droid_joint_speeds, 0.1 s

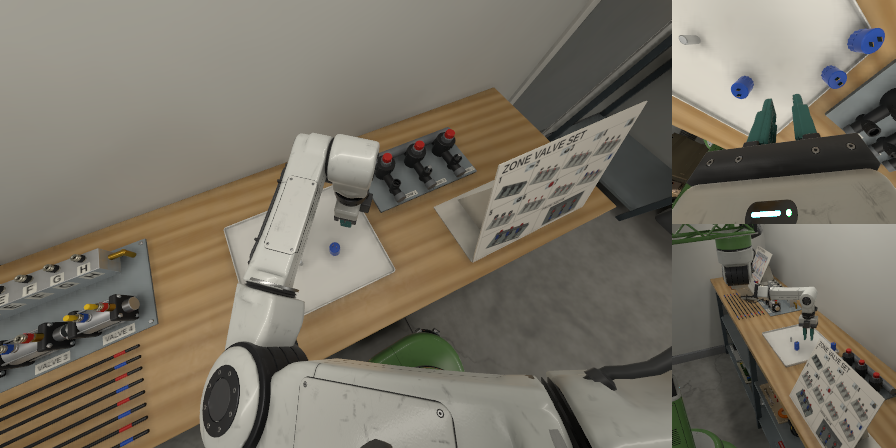R joints -72 57 100 112 -56 -94 89, 682 33 104, 0 0 -100, 74 -67 0, 26. Torso joints 594. Base. Head -28 68. Camera 492 168 630, 33 -18 -93, -47 -88 0

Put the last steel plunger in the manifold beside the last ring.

[-0.55, 0.22, 0.11, -0.07, -0.16, 0.22, 0.55, 0.73, 0.000, 0.000, 0.000, 0.00, 0.00, 0.00]
